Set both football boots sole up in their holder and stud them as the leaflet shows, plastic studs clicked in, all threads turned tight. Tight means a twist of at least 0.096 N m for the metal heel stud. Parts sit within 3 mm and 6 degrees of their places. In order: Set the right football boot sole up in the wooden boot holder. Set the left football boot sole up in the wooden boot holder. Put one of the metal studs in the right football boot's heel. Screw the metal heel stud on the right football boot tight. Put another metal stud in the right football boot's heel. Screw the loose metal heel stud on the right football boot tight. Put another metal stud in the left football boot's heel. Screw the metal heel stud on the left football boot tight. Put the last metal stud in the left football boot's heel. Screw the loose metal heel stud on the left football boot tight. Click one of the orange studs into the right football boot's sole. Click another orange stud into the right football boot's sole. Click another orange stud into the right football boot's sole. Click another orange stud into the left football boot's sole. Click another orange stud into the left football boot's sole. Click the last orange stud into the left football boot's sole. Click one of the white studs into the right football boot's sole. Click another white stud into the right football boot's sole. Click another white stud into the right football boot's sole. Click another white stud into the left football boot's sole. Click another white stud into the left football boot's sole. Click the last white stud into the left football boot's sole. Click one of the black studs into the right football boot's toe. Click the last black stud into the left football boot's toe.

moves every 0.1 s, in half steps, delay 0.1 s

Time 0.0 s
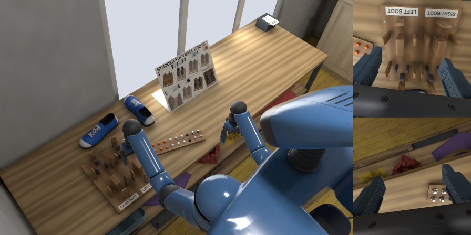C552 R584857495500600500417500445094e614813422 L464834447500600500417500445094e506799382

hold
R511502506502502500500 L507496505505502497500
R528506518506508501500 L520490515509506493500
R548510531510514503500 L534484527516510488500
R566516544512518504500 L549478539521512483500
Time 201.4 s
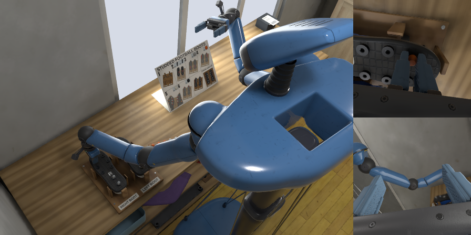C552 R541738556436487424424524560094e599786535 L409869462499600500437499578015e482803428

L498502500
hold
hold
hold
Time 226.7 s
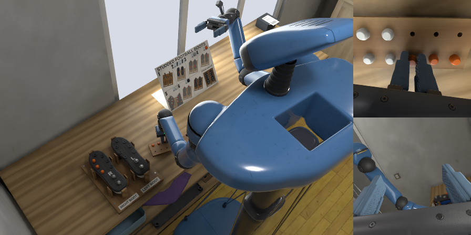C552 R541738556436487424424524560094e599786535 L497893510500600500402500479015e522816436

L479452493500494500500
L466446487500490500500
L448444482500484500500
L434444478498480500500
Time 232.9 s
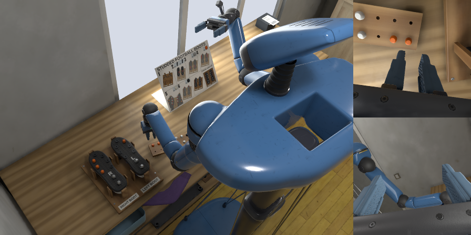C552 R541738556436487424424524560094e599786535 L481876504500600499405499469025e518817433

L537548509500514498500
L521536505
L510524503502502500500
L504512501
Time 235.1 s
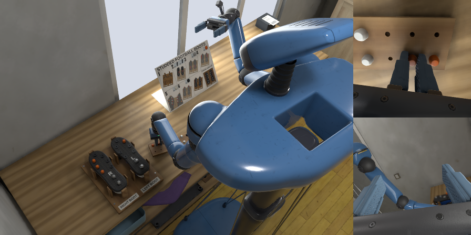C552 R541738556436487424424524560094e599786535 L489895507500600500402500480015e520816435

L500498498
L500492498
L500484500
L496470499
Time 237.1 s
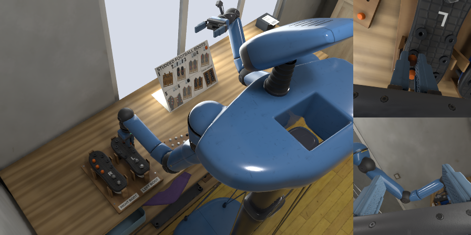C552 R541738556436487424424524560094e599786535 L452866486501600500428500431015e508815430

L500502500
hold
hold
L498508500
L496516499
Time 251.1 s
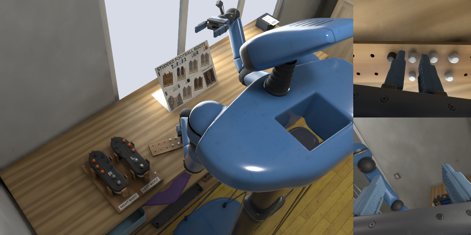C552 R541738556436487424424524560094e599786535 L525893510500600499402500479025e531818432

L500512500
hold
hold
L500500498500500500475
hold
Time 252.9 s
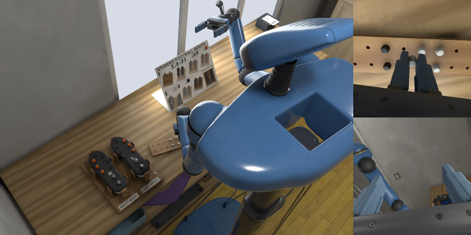C552 R541738556436487424424524560094e599786535 L520884508501600500403500476015e530819429

L420460468500482502500
L414462467498480500500
L412462467498480500500
L414462467500482502500
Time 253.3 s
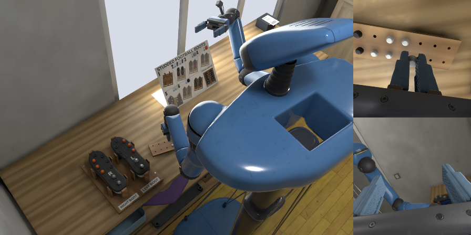C552 R541738556436487424424524560094e599786535 L503875502501600500407501463015e526820425

L414462467500482502500
L412462467500480502500
L412464467500480500500
L412468467498480500500
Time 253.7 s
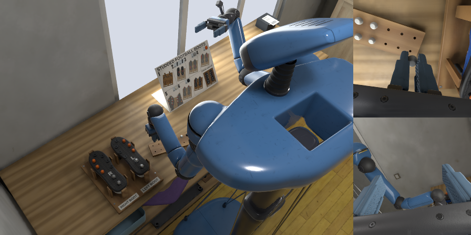C552 R541738556436487424424524560094e599786535 L483866494500600500414500450015e522819425

L410474467498480502500
L408480466500480502500
L408488466500480502500
L408494464500480500500
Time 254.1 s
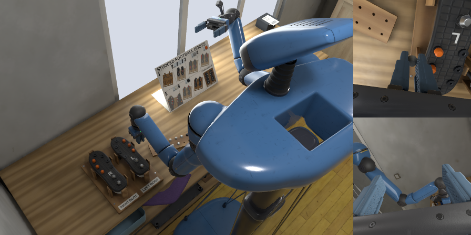C552 R541738556436487424424524560094e599786535 L463860487500600500422500437015e514818427

L406496464500480500500
L404496464500480502500
L406498464500478502500
L408500464500478502500
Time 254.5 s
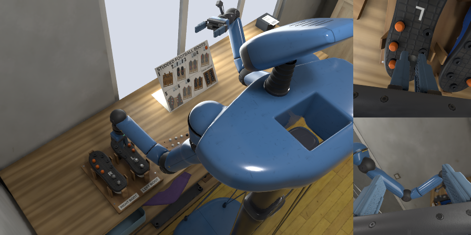C552 R541738556436487424424524560094e599786535 L442860479501600500433500426015e503814429

L418506468500482502500
L429512473500486502500
L448520480500488500500
L466522487500492500500
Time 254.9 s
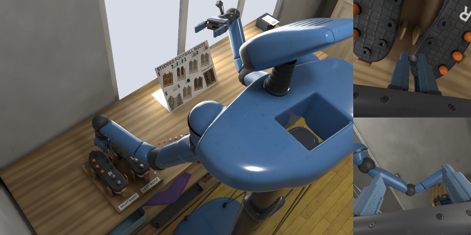C552 R541738556436487424424524560094e599786535 L423861472500600500445500417015e491808430

L483522493500496502500
L494518497
L500510500
hold
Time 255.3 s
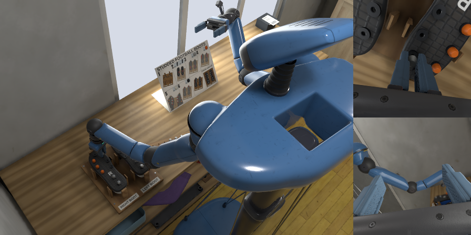C552 R541738556436487424424524560094e599786535 L418866470500600500448500415015e488806430

hold
hold
L498510498
L498518498
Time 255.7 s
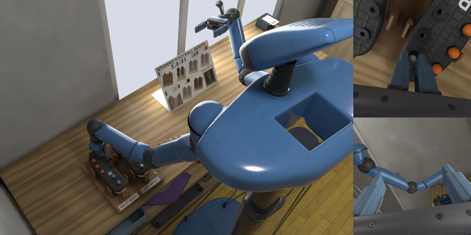C552 R541738556436487424424524560094e599786535 L418867470500600500448500415015e488806430

L498518498
L498514498498500502500
L498514498495500503500
L498520498495500503500
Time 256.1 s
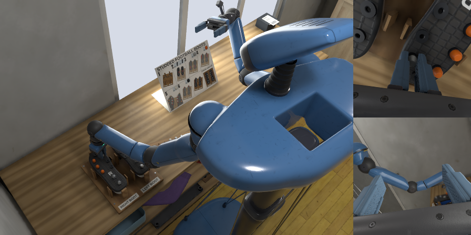C552 R541738556436487424424524560094e599786535 L418869470499600499448499415015e487806431

L496520497498500502500
L497516495
L497508495
L497500495503500496500
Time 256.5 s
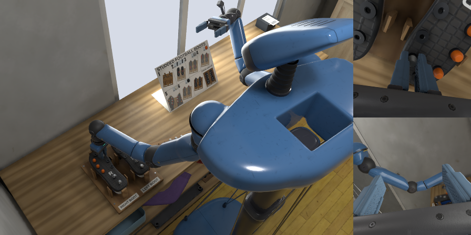C552 R542738556436487424424524560094e599786535 L418870470498600498448497415015e488806431

L498494498
L502488500503500496500
hold
hold
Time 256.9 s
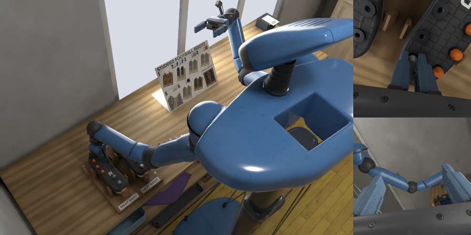C552 R540738556436487424424524560094e599786535 L418869470500600500448500415015e487806430

hold
hold
hold
L498502500500500500500
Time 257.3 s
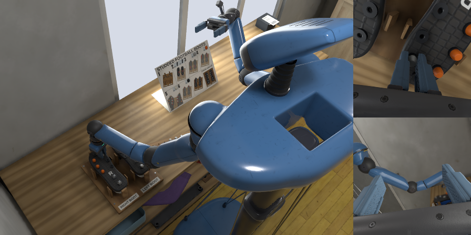C552 R541738556436487424424524560094e599786535 L418869470500600500448500415015e487806431

L498504500500502500510
L498502500
hold
L500498500
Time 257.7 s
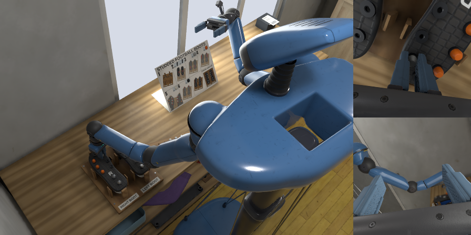C552 R541738556436487424424524560094e599786535 L418869470501600500447500415015e487806431

hold
hold
hold
L500492500
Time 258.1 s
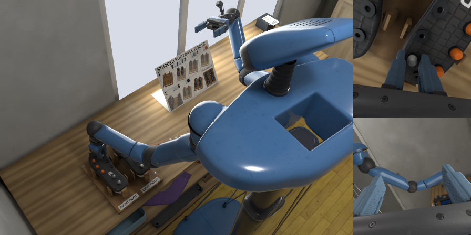C552 R541738556436487424424524560094e599786535 L418869470500600500447500415025e487806431

L502484500
L504474501
L512468502500502500500
L525468508500506500500
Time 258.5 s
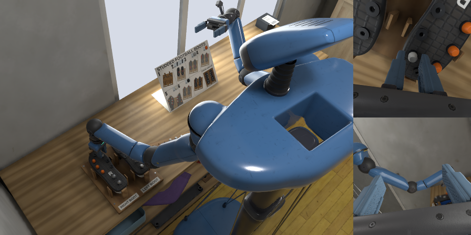C552 R541738556436487424424524560094e599786535 L418865470500600500447500415025e487806431

L542472514500510500500
L561478523500514500500
L579490530500518500500
L590498533500520500500
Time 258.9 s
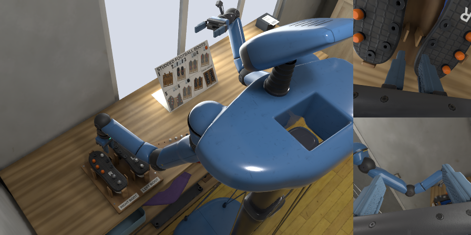C552 R541738556436487424424524560094e599786535 L429859474500600500440500420025e494810430

L596500534500522498500
L596502534500522498500
L596502534500522498500
L596504534500522498500
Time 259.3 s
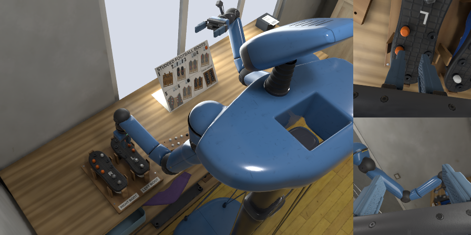C552 R541738556436487424424524560094e599786535 L451860482500600500427500432025e506815428

L594508536500522500500
L592514536500522500500
L592522534500522498500
L590530533500520498500
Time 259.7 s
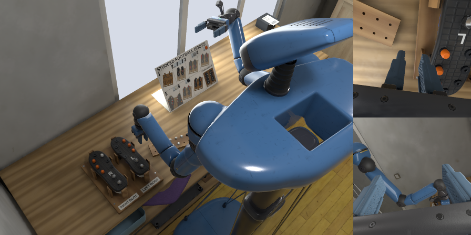C552 R541738556436487424424524560094e599786535 L472862490500600500416500445025e517818426

L588538533500520500500
L586540533500520500500
L586542531500520498500
L586544531500520498500
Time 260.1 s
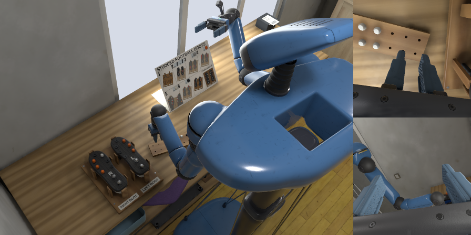C552 R541738556436487424424524560094e599786535 L491870497499600499409499459025e523820425

L586544533500520498500
L581544530502520498500
L573544527502518500500
L558542521500512500500
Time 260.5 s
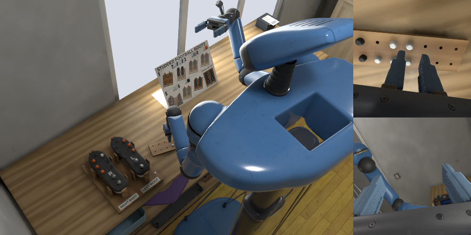C552 R541738556436487424424524560094e599786535 L510881504500600499404500473025e527820426

L540538516500508498500
L521530509502506498500
L510520503
L504510501
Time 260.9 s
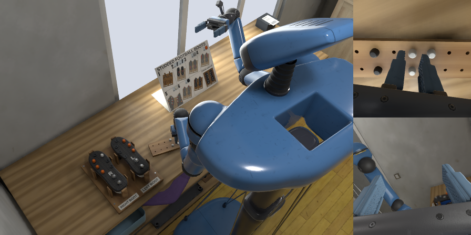C552 R541738556436487424424524560094e599786535 L518888507500600500402500479025e529819428

hold
hold
L496510499
L494524501
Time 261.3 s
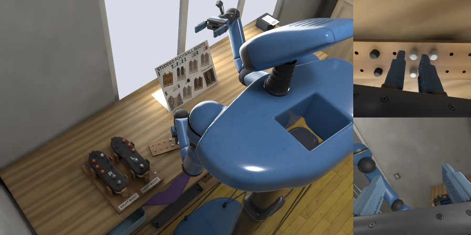C552 R541738556436487424424524560094e599786535 L518890507500600500402500479025e529819428

L496526501
L498520500
L498512498
L500502500
